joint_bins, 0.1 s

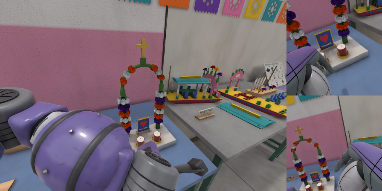R joints 140 123 -67 116 -38 71 -163, 304 -370 360, 18 76 -63, 98 -6 21, 36, tips 15 12 125, 15 81 126, 6 44 74, -10 40 66. L joints 130 13 -100 133 48 -94 139, 403 -81 103, 8 -32 -94, -98 -20 -1, 47, tips 15 -4 124, 15 -89 126, 6 -44 74, -10 -40 66. Torso joints 301. Base. Head -6 26. Camera 210 -10 453, 90 -9 -43, -10 -99 0

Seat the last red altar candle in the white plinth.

done
